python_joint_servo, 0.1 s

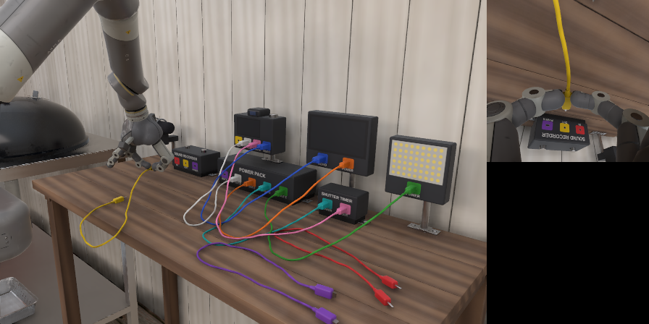R joints 29 39 61 116 -71 40 -53, 593 214 69, 31 18 -93, -37 93 5, 6, tips 0 -16 157, 30 126 155, 0 13 160, -30 126 155. Torso joints 722. Base. Camera -51 -783 392, 70 67 -25, 69 -72 0
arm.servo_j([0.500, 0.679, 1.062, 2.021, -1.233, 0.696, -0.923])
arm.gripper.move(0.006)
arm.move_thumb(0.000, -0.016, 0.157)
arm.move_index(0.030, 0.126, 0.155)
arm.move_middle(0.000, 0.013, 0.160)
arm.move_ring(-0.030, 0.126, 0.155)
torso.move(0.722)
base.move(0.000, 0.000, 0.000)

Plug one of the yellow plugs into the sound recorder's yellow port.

arm.servo_j([0.287, 0.695, 0.934, 1.893, -1.289, 0.765, -0.698])
arm.gripper.move(0.000)
arm.move_thumb(0.000, -0.004, 0.150)
arm.move_index(0.030, 0.127, 0.155)
arm.move_middle(0.000, -0.007, 0.148)
arm.move_ring(-0.030, 0.127, 0.155)
